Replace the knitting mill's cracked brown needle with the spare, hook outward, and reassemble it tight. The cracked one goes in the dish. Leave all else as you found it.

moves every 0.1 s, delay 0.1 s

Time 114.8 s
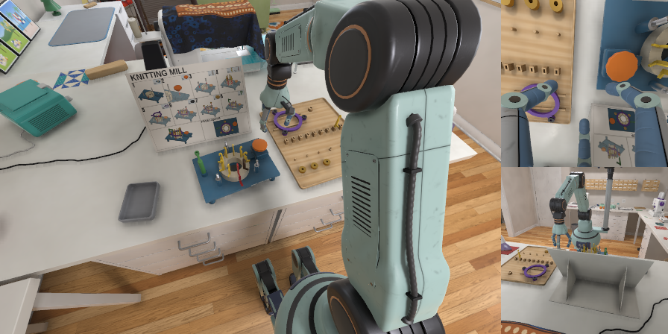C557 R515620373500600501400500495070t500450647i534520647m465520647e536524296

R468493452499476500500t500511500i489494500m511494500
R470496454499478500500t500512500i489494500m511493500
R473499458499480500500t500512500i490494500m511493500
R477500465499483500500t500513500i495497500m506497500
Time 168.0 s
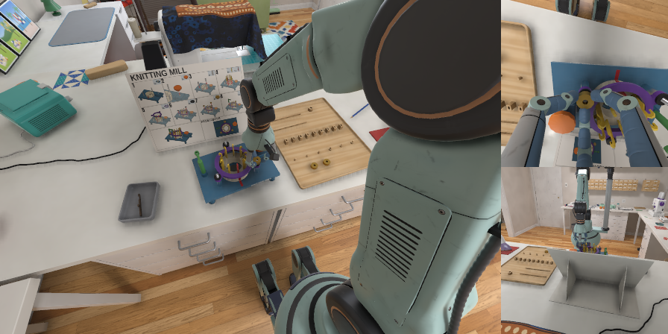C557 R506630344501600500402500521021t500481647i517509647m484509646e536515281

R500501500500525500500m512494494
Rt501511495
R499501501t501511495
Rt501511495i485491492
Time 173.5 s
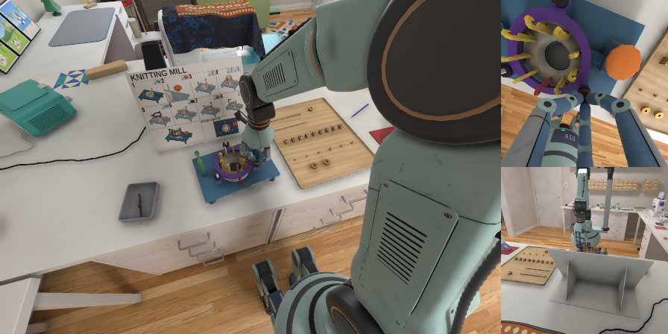C557 R506627344500600500600500499007t500489646i510506646m490507647e536515280

R499504500500554500500m498498501
R499504500500554500500t500497501
R499504501500550500500i502501501m498497501
R499500501500532500500
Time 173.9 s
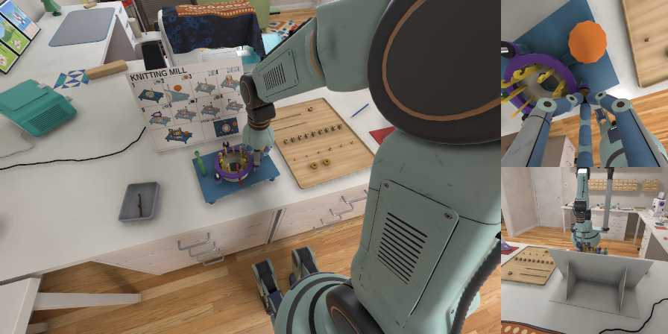C557 R506627344500600500566500425008t500488647i510506647m490507647e536515280

R499496501500507500500
R499495500500477500500i501500500m498498500
R500497499500453500500t500501500i499499500m500501500
R500499500500443500500m501501499
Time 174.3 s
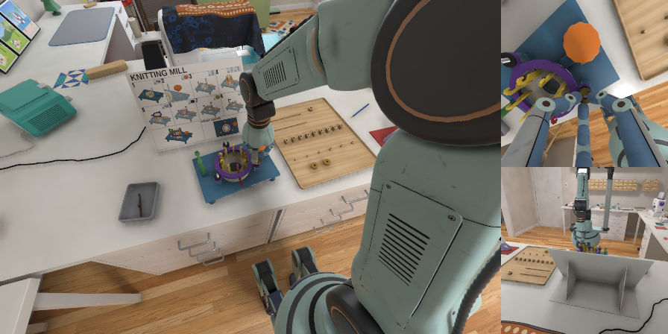C557 R505626344500600500587500450010t500487647i511507647m488504647e536514280

R500500501500441501500t500501499
R500500500500441501500
R500500500500441500500m500501500
R500500500500441500500
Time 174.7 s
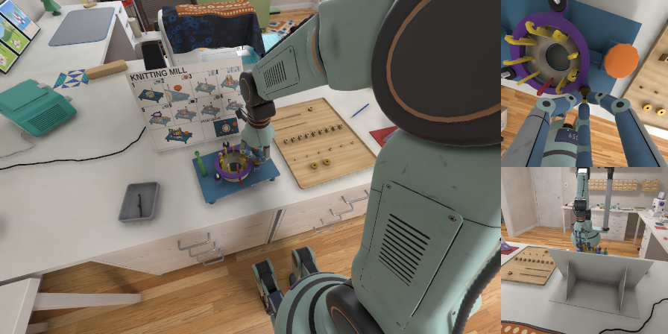C557 R505626344500600500593500536008t500488646i511506647m489505646e536514280

R500500500500440501500
R500500500500440501500
R500500500500441500500
R500501500500440500500
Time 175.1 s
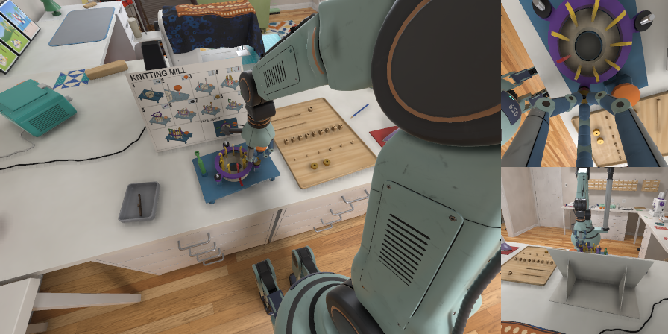C557 R505626344500600500529500596008t500488646i510506647m489506647e536514279

R500500500500441501500
R500500500500441501500
R500500500500440500500
R500500500500440500500
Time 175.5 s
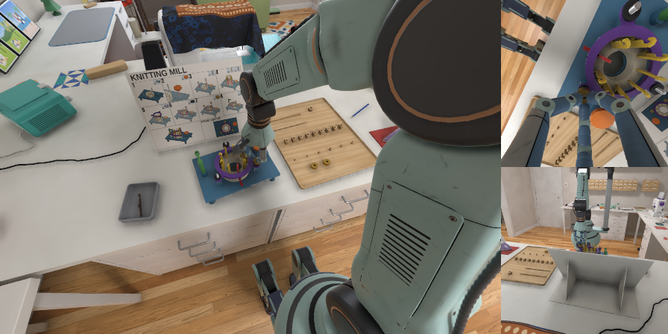C557 R505626344500600500444500583008t500488646i510506647m489506647e536514279

R500500500500440500500
R500500500500441500500
R500500500500441500500
R500500500500441501500
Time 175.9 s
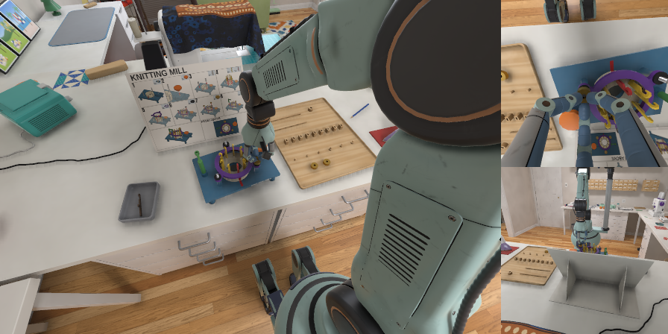C557 R505626344500600500400500508008t500488646i510506647m489506647e536514280

R500500500500441501500
R500500500500441500500
R500500500501440500500
R500500500500440500500
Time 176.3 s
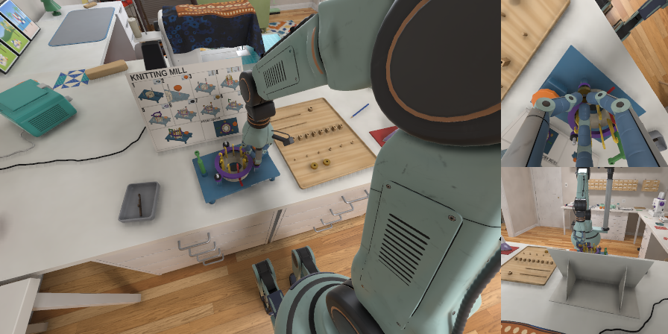C557 R505626344500600500431500427008t500488646i510506647m489506647e537514279

R500500500500440500500
R500500500500440501500
R500501500500445501500
R500505500500466500500
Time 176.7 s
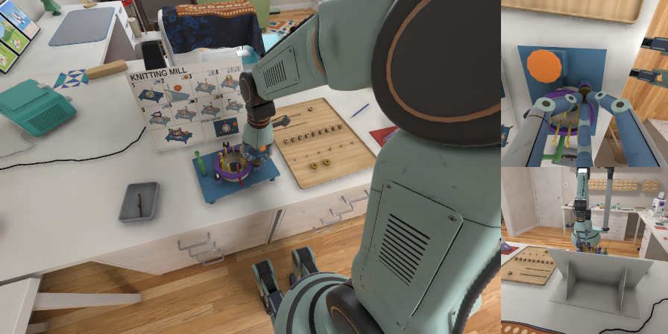C557 R505626344500600500512500401008t500488646i510506647m489506647e536514280

R500509500500488500500
R500506500500498500500
hold
R500504500i501500500
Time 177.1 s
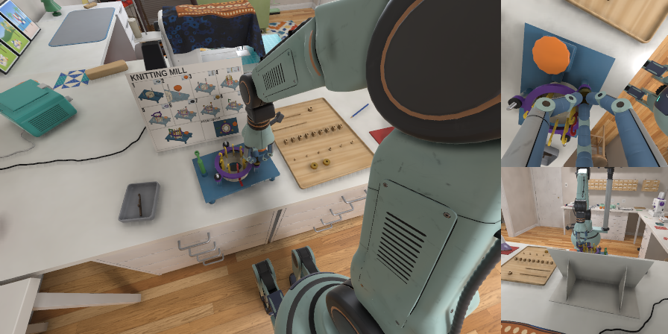C557 R505627344500600500523500403008t500488646i510506646m489506646e536515281

hold
R500504500500505500500m501501500
R500504500500525500500m501501501
R500504500500547500500
R500504500500558500500t500501500i499501500m500499500
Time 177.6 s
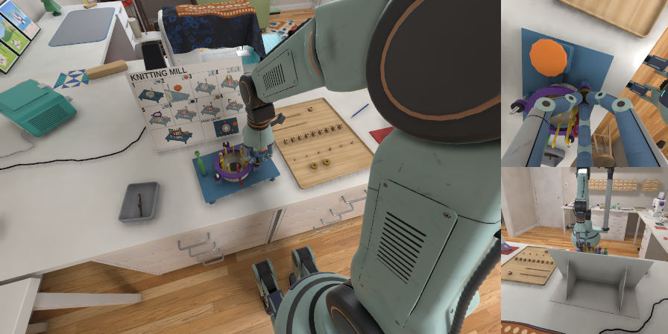C557 R505627344500600500488500401008t500487646i511505646m491506646e536515280

R501504500500561499500t500506498i493498497m506496497
R501504500500561499500t500510495i487495493m511493493
R500503500500560500500t500511494i487494493m511493493
R499503499499561500500t500499501i503503503m495503503
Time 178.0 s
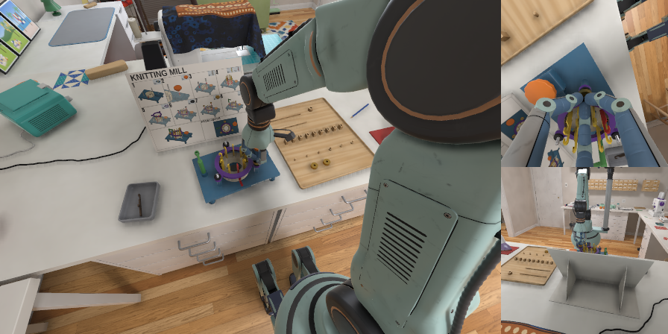C557 R506628344500600501415501447000t500490646i506502643m494502643e536515280

R498502498499561500500i504504503
R498502498499561500500
R499503499500561500500i503503502
R499503499500561500500i503502502m497503502
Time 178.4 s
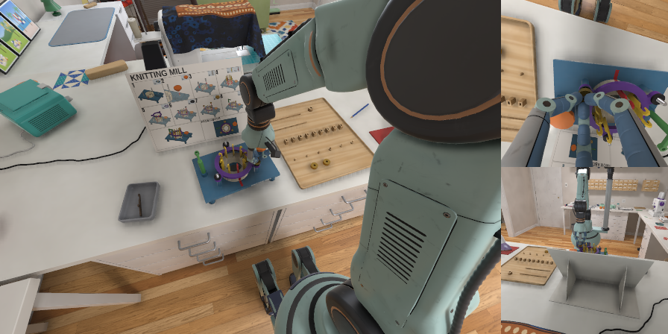C557 R506628344500600501406500534005t500487647i508504645m491504645e536515280

R499504499499560500500i503503502m497503502
R499504499499561500500i504503502m497504502
R498504500500561500500
R498504500500561500500i505503502m496504502
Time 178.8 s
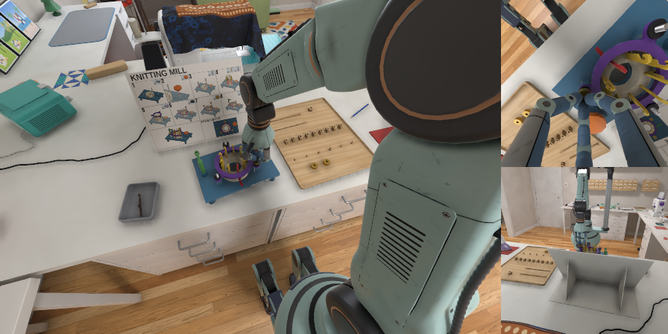C557 R506628344501600500468500595006t500487647i508505645m491504646e536515281

R498504500500561500500i505504502m496505502
R499504501500561500500i505504503m496505503
R499504501500560500500t500501499
R499504501500561500500i505503503
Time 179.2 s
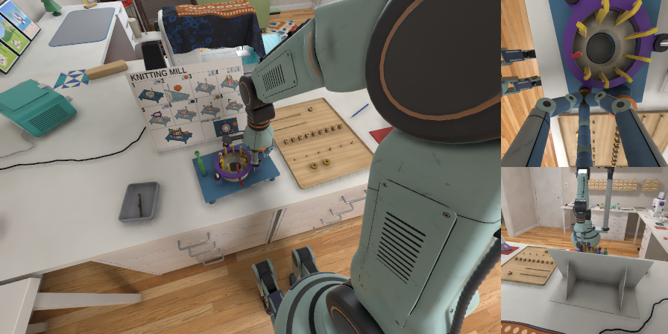C557 R506628344500600500544500590006t500488647i509505646m490505646e536515281

R500504501500561500500t500501499i506504503m496504503
R500504500500561500500
R500504500500560500500m495503503
R500504500500561500500i505505503
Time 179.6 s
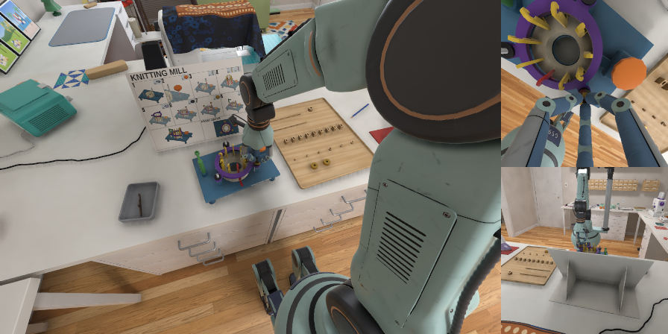C557 R505628344500600500598500522007t500488646i510505646m491508646e536515281

R500504500500562500500
R500504500500561499500i505505503m494500503
R500504500499557499500
R500500499500536500500m493499503
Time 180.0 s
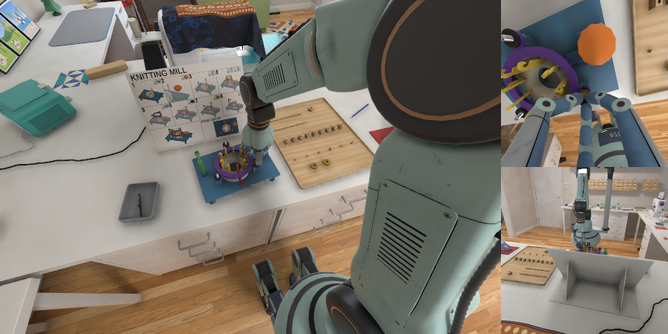C557 R505628344500600500572500430008t500488646i511506646m491509646e536515281

R500496499500509500500t500500501i504505503
R500496499500478500500m494499502
R500497500500454500500i498498499m501499499
R500499500500443501500i496496498m504499498
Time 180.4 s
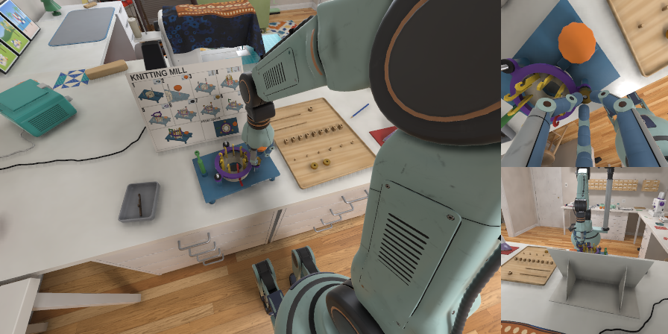C557 R505626344500600500586500449014t500488647i514510649m485507649e536514280

R500500500500440501500
R500500500500440500500m503499499
R500500500500441500500i499499499
R500500501500441500500
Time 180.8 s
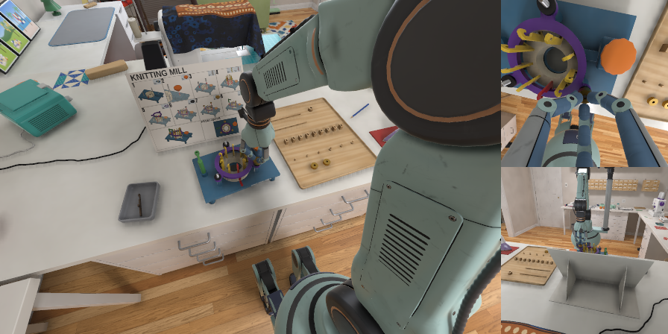C557 R505626344500600500597500526008t500488647i511506647m489506647e536514280

R500500501500441501500
R500500500500440501500
R500500500500441500500
R500500500500441500500
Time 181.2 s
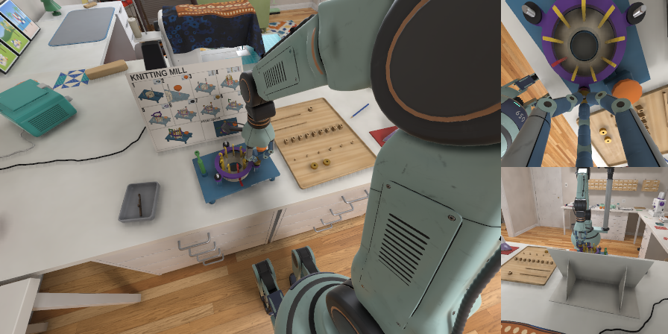C557 R505626344500600500540500591008t500488647i510506647m489506647e536514280

R500501500500440500500
R500500500500440500500
R500500500500441500500
R500500500500441501500
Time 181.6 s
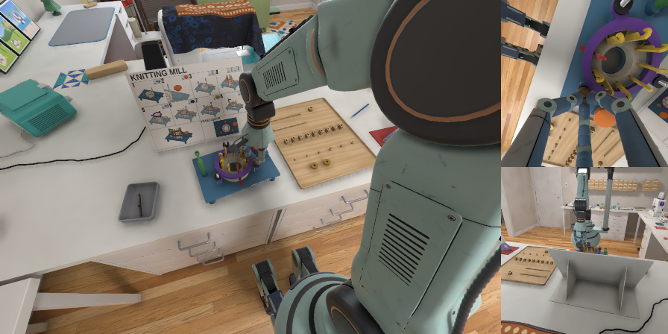C557 R505626344500600500453500588008t500488647i510506647m489506647e536514280

R500500500500441501500
R500500500500441500500
R500500500500440500500
R500500500500440500500
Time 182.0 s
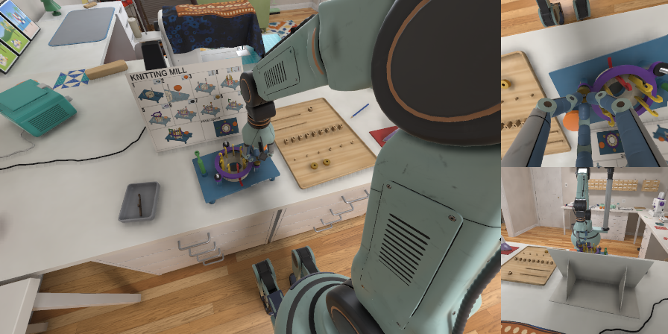C557 R505626344500600500402500519008t500488647i510506647m489506647e536514280

R500500500500441500500
R500500500500441500500
R500500500500441500500
R500500500500441501500
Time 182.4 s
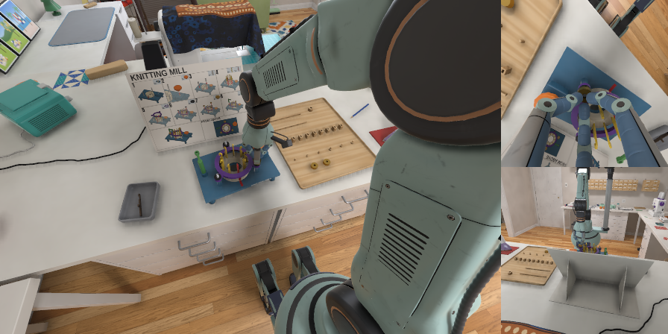C557 R505626344500600500431500427008t500488647i510506647m489506647e536514280

R500500500500440501500
R500500500501440500500
R500501500501444500500
R500505500500466500500
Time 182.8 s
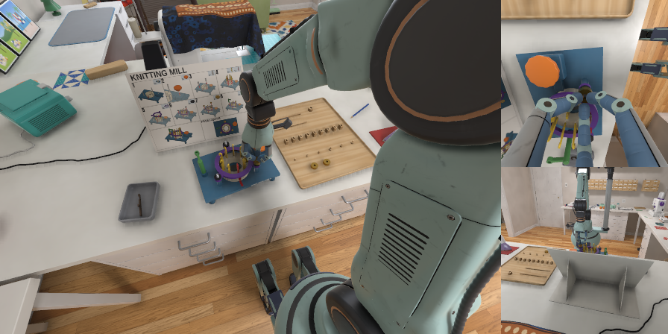C557 R505626344500600500503500400008t500488647i510506647m489506647e536514280

R501509500500488500500
hold
hold
R500504500m500501500
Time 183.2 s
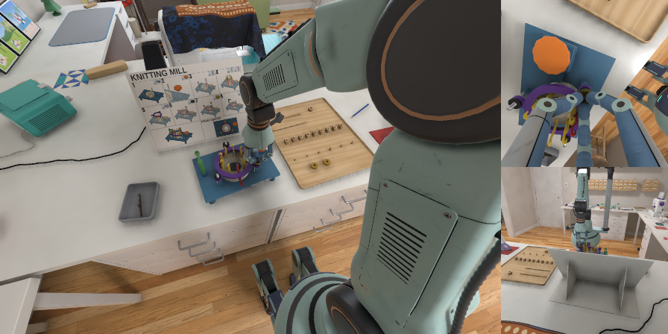C557 R505628344500600500523500403007t500488647i510505646m490505646e536515280

hold
R500504500500504500500
R500504500500525500500i500501501
R500504500499548500500m500501501
R500504500499558500500t500500499m500501501
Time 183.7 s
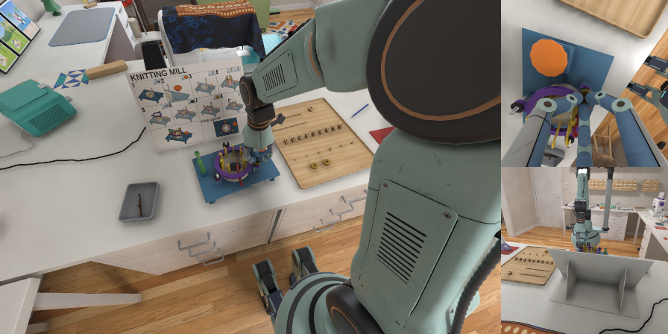C557 R505628344500600500487500401007t500488647i510505646m490506646e536515281

R500504500500560499500
R500504500500561499500i500503501
R500504500500561500500
R500504500500561500500i500504502m499501502
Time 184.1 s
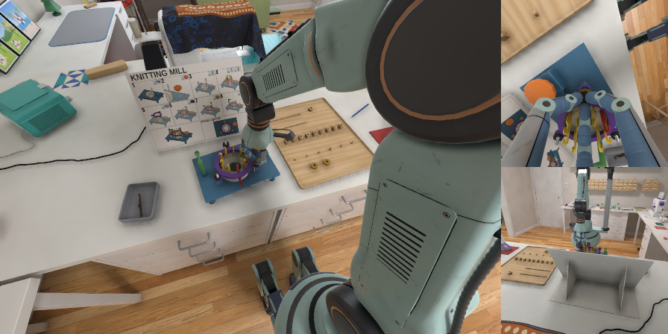C557 R506628344500600500415500447007t500488646i511504646m490506646e536515280

R499504500500561500500
R499504500499561500500i499505502m498501502
R499504500499561500500
R499505500499561499500t500501500
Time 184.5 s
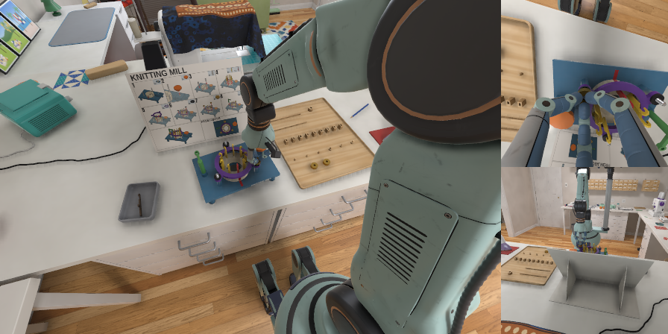C557 R505628344500600500403500524006t500487646i510504646m491505646e536515281

R499505500500560499500i500506501m497503501
R499505500500560500500
R499505500500561500500i502506502m497503502
R500504500499561500500
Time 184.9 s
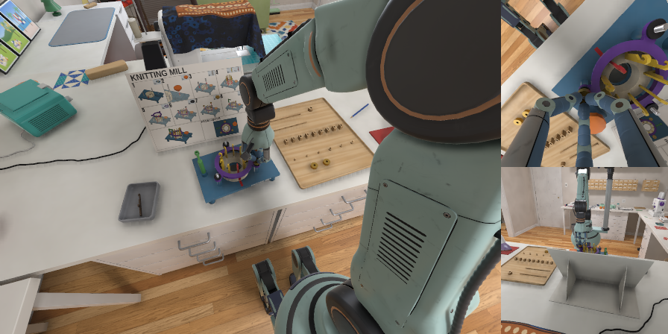C557 R505628344500600501468500595006t500487647i508505646m490506646e536515281

R500504500499561500500t500502500
R499504500500561500500i504505502
R499504500500560500500m497502502
R500504501500561500500m497502502
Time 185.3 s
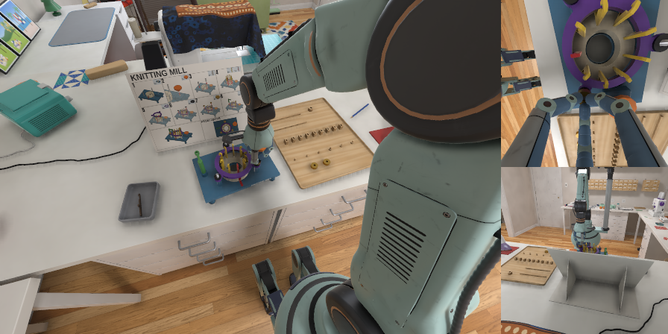C557 R505628344500600500554500584007t500488647i509507646m490507646e536515281

R500504501500560500500i505504502
R500504501500560500500t500501499
R499504500500561500500i505503502
R499504500500562500500i505502503
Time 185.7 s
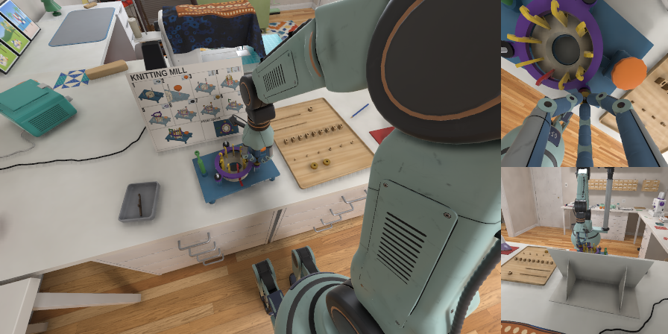C557 R505628344500600500598500522008t500488647i509508646m490507646e536515281

R500504501500561500500t500500499m496501502
R500504501500560500500i505501503
R500504500500556500500m495499503
R500500500500536500500t500499500m495498502
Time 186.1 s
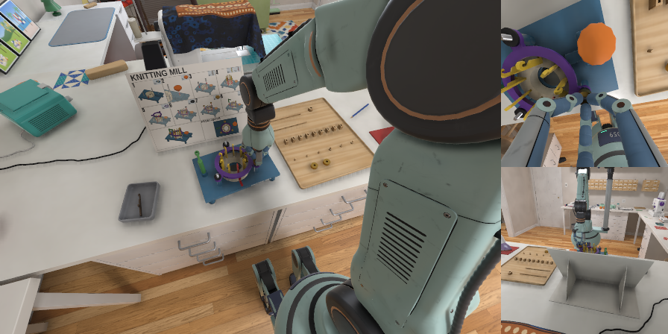C557 R505628344500600500579500438008t500489646i510507647m491508647e536515280

R499496500499510500500t500499501i505502502
R499496500500479500500
R500498500500455500500i499499499m501500499
R500499500500444500500i497498498m503500498
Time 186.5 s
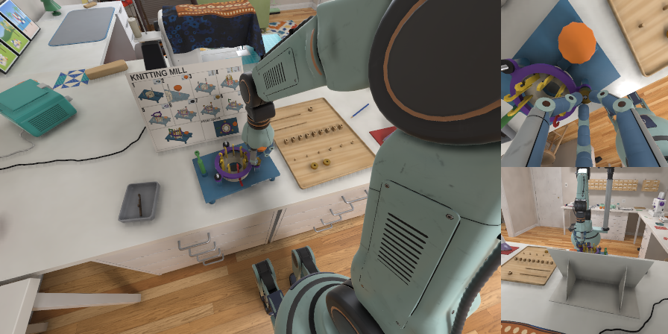C557 R505626344500600500581500441013t500487647i514509649m486506648e536514280

R500500500500442501500
R500500500500442501500i498498499m502500499
R501500500500442500500
R500500500500442500500
